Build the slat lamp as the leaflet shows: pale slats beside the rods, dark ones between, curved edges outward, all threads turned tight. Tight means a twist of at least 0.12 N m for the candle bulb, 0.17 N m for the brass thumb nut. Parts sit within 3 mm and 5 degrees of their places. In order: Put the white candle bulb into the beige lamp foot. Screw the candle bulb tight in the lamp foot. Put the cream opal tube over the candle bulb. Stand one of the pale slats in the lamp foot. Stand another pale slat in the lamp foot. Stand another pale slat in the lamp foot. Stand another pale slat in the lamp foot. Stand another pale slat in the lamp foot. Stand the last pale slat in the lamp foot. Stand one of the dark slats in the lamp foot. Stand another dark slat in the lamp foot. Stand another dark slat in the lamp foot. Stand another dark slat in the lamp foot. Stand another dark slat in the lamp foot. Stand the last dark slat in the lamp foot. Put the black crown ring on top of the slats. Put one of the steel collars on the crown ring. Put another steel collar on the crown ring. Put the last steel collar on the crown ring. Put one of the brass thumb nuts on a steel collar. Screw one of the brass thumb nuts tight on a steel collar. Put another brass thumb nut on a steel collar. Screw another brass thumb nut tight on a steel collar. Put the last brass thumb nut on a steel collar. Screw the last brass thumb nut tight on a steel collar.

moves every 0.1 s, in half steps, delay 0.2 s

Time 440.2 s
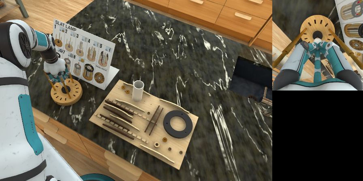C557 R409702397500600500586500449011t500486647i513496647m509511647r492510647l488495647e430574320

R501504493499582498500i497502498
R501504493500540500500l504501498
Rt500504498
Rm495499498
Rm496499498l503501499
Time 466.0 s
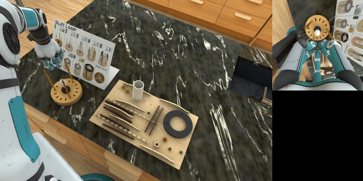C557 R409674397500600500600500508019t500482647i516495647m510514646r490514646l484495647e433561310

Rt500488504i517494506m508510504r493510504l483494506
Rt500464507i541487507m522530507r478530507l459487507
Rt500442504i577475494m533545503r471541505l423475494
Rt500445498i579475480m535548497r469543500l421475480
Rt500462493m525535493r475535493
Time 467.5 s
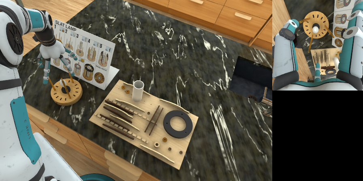C557 R417676396500600500600500502153t500416647i610464631m550568647r451568647l388464630e436560310

R617520493499546498500t500506500m494491500r506491500
R615520494499550498500t500505500m494492500r506492500
R616518491502550499500t500506500m494492500r506491500
R616518491502552499500t500507500m493491500r506491500
R617518493501552497500t500508500m493491500r507491500
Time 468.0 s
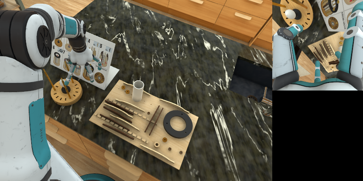C557 R448681395500600499593500463123t500428647i610464631m540555647r460555647l388464630e449560312

R617520493499552498500t500508500m493491500r507491500
R617520493500550500500t500508500m494491500r507491500
R617520493500548500500t500508500m493491500r507491500
R617518493501546497500t500508500m497496500r503496500
R614518492501540497500t500509499m497496499r503496499
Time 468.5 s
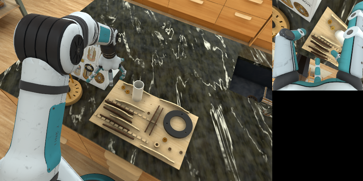C557 R480687394499600499565500424095t500439647i611464631m531543647r469542647l388464630e463564313

R608518493502534499500t500510499
R595516493500526500500t500501499
R573512495499518498500t500506499i501500499m495493499r505493499l501500500
R538504496t500501500i502500498m499499500r500499500l499499499
R510500497502502499500t500504500
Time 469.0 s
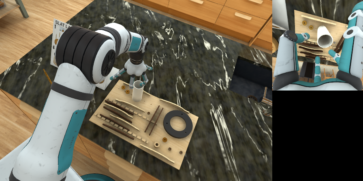C557 R512693392499600499533500406077t500451646i611464631m526536646r474536646l389464631e479573315

R500496496m501500500r499501500l497499497
Rt500508499i501500499m496494499r504495499l500501500
Rt500500501i503499497m501501501r500501501l499500499
Rt500501500m500501500r500501500
Rt500498501m503504501r497504501
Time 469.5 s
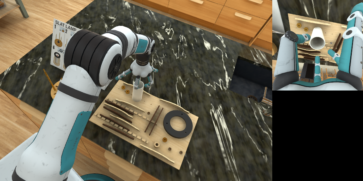C557 R515693392500600500531500405066t500457646i609465633m524532646r476532646l389464631e480573315

hold
hold
R499510498
R499524498502498499500i504499496
R499532498
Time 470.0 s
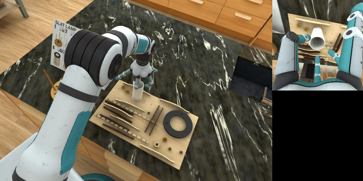C557 R515694392500600500531500405072t500456647i610465632m526535647r474535647l388464630e480573315

R499530498
R499526498i502499498
R499520498
R501512497
R501504497i504499496
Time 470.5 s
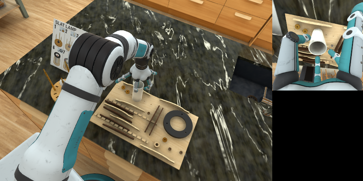C557 R514701393500600500532500405072t500456647i610465632m526535647r474536647l388464630e481577318

hold
hold
Rt500502500i503499497m499498500r501498500
Rt500505500m497496500r503496500
Rt500505500
Rt500505500m497496500r503496500
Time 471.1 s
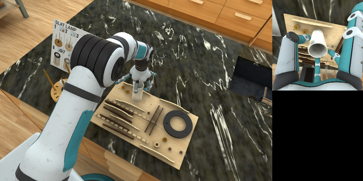C557 R514703393500600500532500405071t500457647i610465632m526535647r474535647l388464630e481579318

Rt500505500m497496500r503496500
Rt500505500m497496500r503496500
Rt500505500m497496500r503496500
Rt500505500m497496500r503496500
Rt500503499i502499498m498498499r502498499
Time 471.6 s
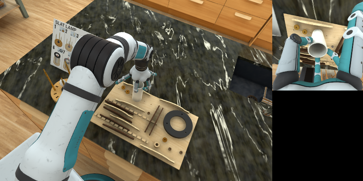C557 R514703393500600500532500405056t500465647i610465632m521529647r478529647l388464630e481578318

Rt500507497i500499500m496495497r504495497l503501503
Rt500511495i497501503m494492496r506492496l506502505
Ri494502505r506491496
Ri493502506l506502505
Ri493502505l506502505
Ri494502504l506502505
Rl506502504
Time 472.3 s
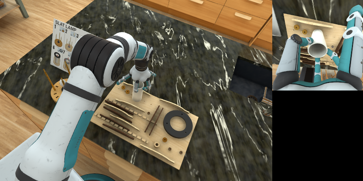C557 R514703393500600500532500405053t500467646i605466636m520528646r479528646l394466635e481579318

Ri494502504r506492497l505502503
Ri494502504m494492497
R500492496l505502503
R500484496l506502503
R501470497
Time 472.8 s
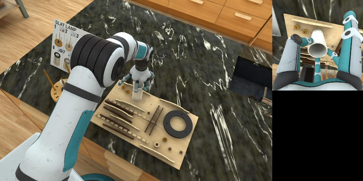C557 R514703393500600500532500405053t500467646i596469642m520528646r479529646l402468641e481578318

R499456498l504501502
R496438497500498500500l504501502
R487426497500496500500
R454428498500492500500
R416440502498486501500
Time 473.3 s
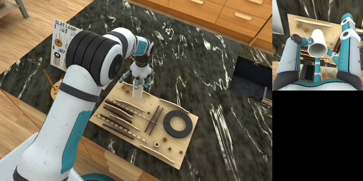C557 R514692393500600500533500406053t500467646i594469643m520528646r479529646l409471644e479571314

R393454505498482501500
R388464505500480500500
R389468502500478500500
R389468502498476501500
R387468503498474501500
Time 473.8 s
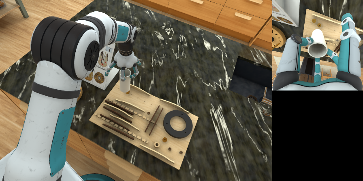C557 R490679394501600500547500412053t500467646i594469643m520528646r479529646l410471645e465561310

R388468505501474502500
R388468505501474502500
R388466505500476500500
R387466503498476501500
R387468503499478503500
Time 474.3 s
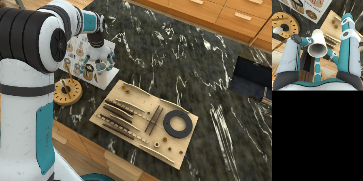C557 R459671396501600500566500425053t500467646i594469643m520528646r479529646l410471645e452557308

R386476501501480502500
R386484499501482502500
R387494494500486500500
R391502492500492500500
R406506491501496502500
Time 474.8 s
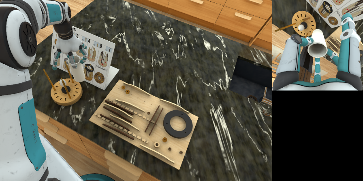C557 R428665398500600500579499439053t500467646i594469643m520528646r479529646l410471645e440557307

R427506492
R462500495
R488498495
hold
hold
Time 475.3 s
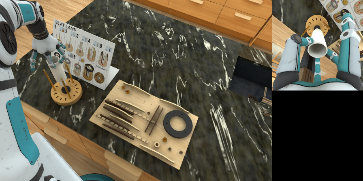C557 R409667397500600500581500441053t500467646i594469643m520528646r479529646l410471645e433559308

hold
hold
hold
R498506501
R496518502
R498540501
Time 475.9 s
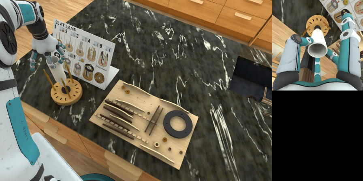C557 R409668397500600500581500441053t500467646i594469643m520528646r479529646l410471645e433559308

R499560498
R500574496
R502572495
R502560495
R501544497
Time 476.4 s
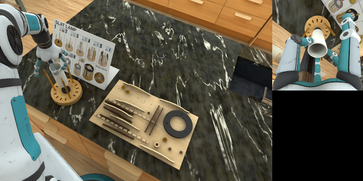C557 R409684398500600500581500441053t500467646i594469643m520528646r479529646l410471645e431566314

R501530497
R500520496
R500514496
R500510496
R501508497
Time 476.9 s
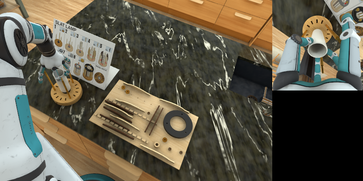C557 R409693397500600500581500441053t500467646i594469643m520528646r479529646l410471645e431570317

R501506497
hold
hold
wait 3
R501504497
R500510496
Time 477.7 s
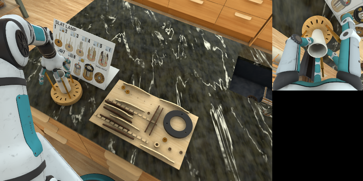C557 R409695397500600500581500441053t500467646i594469643m520528646r479529646l410471645e430571318

R500508496
Rt500507497m495494497r505494497
R501498497t500502499m498498499r502498499
Rt500499500m500501500r500501500
hold
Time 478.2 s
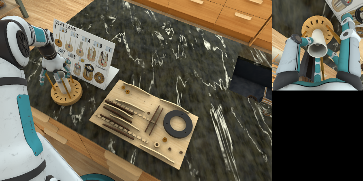C557 R409697397500600500581500441055t500465646i594469643m521528646r479529646l410471645e430572319

Rm501501500r499501500
Rt500499500m501501500r499501500
Rt500497500m502502500r498502500
Rt500496500m502503500r498503500
hold
Rt500498500i506498496r499501500l492497496
R500492496t500502500i519494486m499498500r501498500l477492484
R500460496t500506500m496495500r504495500
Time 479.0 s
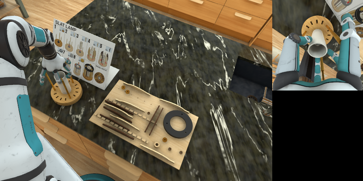C557 R409697398500600500581500441064t500461647i594469643m523532647r476533647l410471645e430572319

R507426496500496500500t500509500m494492500r506493500
R540422495500488500500t500511500m493491500r507491500
R579444492498480501500t500511500m493490500r507490500
R606482489498474501500t500511500m493490500r507490500l499500499
R618516490498468501500t500511500m493490500r507490500
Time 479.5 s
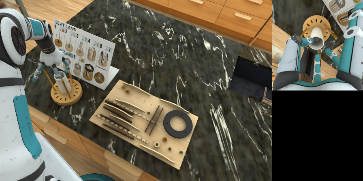C557 R414684397500600500584500446044t500471647i611464631m517524647r482525647l388463630e435564313

R622534488497464499500t500504500m498497500r504495500
R622534488497462499500t500504498i501500499m497496498r503496498l501501501
R622534488499460498500t500501500i502499498m498498499r501498499l499500500
R623534485499458498500t500502500r501498500
R622534488500454500500t500503499i501499499m498497499r502497499l501500501
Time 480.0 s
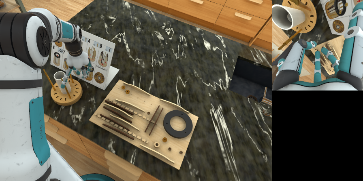C557 R446689395500600498597500476020t500482646i611464631m511515646r489515646l388464629e450564315

R622532488498452501500t500507496i497501502m496494497r505494497l506502505
R622534488497452499500t500500501i500500499m500500501r501499500l501500500
R622534488499452498500t500498501i501500499m501501500
R622534488499452498500t500501500i501500500m499499500r501499500l499500500
R621534486499452498500t500501501i502500499m500500501r500500501l498499498
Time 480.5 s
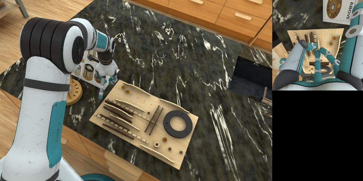C557 R476698392500600496599500514010t500487644i610464632m508510645r492511645l391465632e462569318

R620534489499454498500t500503499i499500501m499498499r501498499l500500501
R622534488499454498500t500498501i500500499m501501501r499501501l500500499
R622534488498456496500t500499501l498499498
R622532488501458497500l498499498
R620532489501460497500m500500501
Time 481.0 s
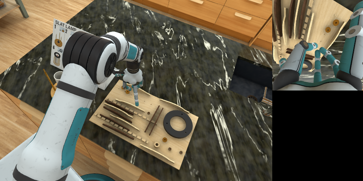C557 R512709389503600496581500559012t500486646i611464630m508511646r492511646l389464631e482582320

R621534486499462498500i500500501
R619534487499466498500
R617532488501472497500i500500501
R602528489501478497500
R580522491501484497500
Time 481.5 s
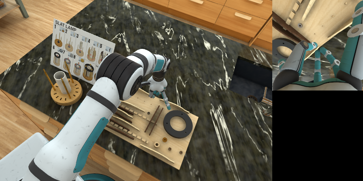C557 R545719386505600496556500583013t500485647i613463629m509512647r491512646l387463629e498599318

R544512494501492497500i501500499
R513502496
hold
Ri502499498
hold
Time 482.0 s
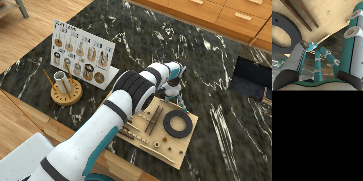C557 R559723385506600497548500588013t500485647i611464631m509511647r491512646l387463629e502607317

hold
Ri500500499
hold
hold
R490510503500498500500i501500499
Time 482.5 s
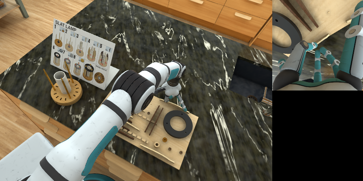C557 R559723385507600497548499588013t500485647i612464630m509511647r491512646l387463629e502607317

R479524508500496500500i501500500
R479534508i500500501
R487532504500498500500i500500501
R494526501
R497520499
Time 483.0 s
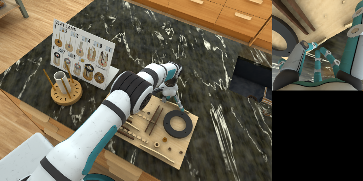C557 R556728387507600497546500589013t500485647i614463628m509511647r491512646l387463629e501611319

R499512498
R500506496i502499498
hold
hold
Rt500502500i500500499m498498500r501499500
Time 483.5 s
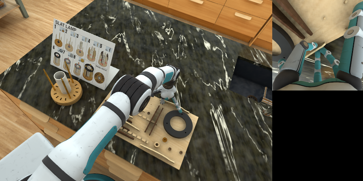C557 R556733387507600497546500589013t500485647i612464630m509511647r491512646l387463629e501615319

R499498498t500505500m496495500r503496500
Rt500506500
Rt500506500m496495499r503496500
Rt500500499i501500500m498497499r504495499
Rt500503498m498497498r502498499
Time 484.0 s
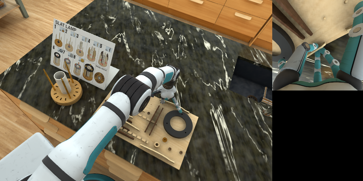C557 R555733388507600497546500589006t500490648i612464629m506509648r493509647l387463629e501615319

Ri499500501l501501501
R500500496i497501503l502501502
R500502496
R501496497t500503499i498501502l502501502
R501490497499500498500i499500501
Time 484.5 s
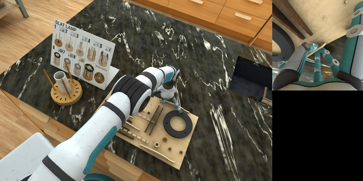C557 R555733387507600497546500589006t500489647i612464630m507508648r493509647l388464630e501615319

R501480497498500496500
R502468495496500493500
R505456493495500489500
R510450493494500487500
R515444490493500486500
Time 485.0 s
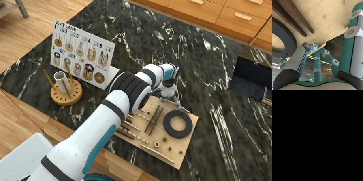C557 R556727387512599494546500589006t500489648i611464631m507508648r493509648l390464632e500610320

R519440488493500486500
R523438484492500484500
R529442481490500485500
R529452481491500487500
R528460484494500487500
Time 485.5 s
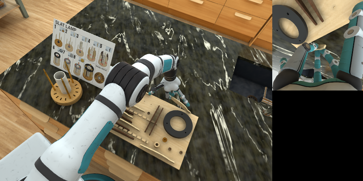C557 R561713384524596488546500589006t500489648i611464631m507508648r493509648l390464632e498601319

R524470486495500489500
R517478489496500493500
R509490491498500496500
hold
hold
